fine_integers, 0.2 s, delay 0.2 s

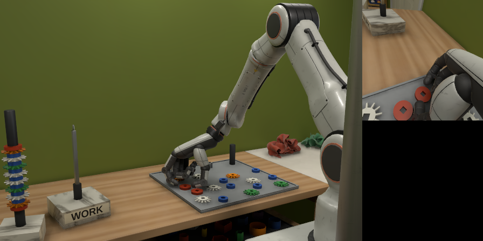R 624 96 9, -25 23 -94, 68 73 0, 24, tips 23 35 155, 24 99 156, 9 62 106, -14 57 94, -30 56 85. Base. Camera -384 588 448, 89 -42 -19, -43 -90 -1
62431,9607,919,-10306,-26107,-1800,2448,2327,3482,15462,2352,9903,15613,912,6217,10558,-1390,5716,9398,-3034,5567,8456,0,0,0

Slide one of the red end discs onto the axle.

62490,9620,527,-10350,-26125,-1814,2251,2384,3745,15456,2391,9650,15603,914,6219,10570,-1396,5719,9321,-2940,5567,8476,22,-23,-1
